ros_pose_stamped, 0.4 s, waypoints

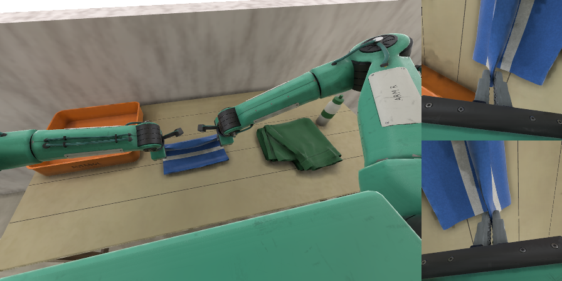R 569 -150 92, 42 3 -91, 91 5 42, 4. L 558 108 92, 42 2 -91, -90 -5 -42, 8. Base. Head -12 52. Camera 129 -15 659, 60 -13 -79, -21 -98 0
right_pose: {position: {x: 0.5685, y: -0.1501, z: 0.0925}, orientation: {x: 0.671, y: 0.709, z: 0.159, w: 0.146}}
right_gripper: {position: 0.0043}
left_pose: {position: {x: 0.5578, y: 0.1075, z: 0.0915}, orientation: {x: -0.709, y: 0.671, z: -0.152, w: 0.155}}
left_gripper: {position: 0.0075}
base: {forward: 0.0000, left: 0.0000, turn_left: 0.000}
head: {pan: -0.209, tilt: 0.906}

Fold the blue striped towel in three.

right_pose: {position: {x: 0.5353, y: -0.1513, z: 0.0565}, orientation: {x: 0.659, y: 0.697, z: 0.205, w: 0.192}}
right_gripper: {position: 0.0000}
left_pose: {position: {x: 0.5246, y: 0.1050, z: 0.0553}, orientation: {x: -0.697, y: 0.659, z: -0.194, w: 0.204}}
left_gripper: {position: 0.0071}
base: {forward: 0.0000, left: 0.0002, turn_left: 0.000}
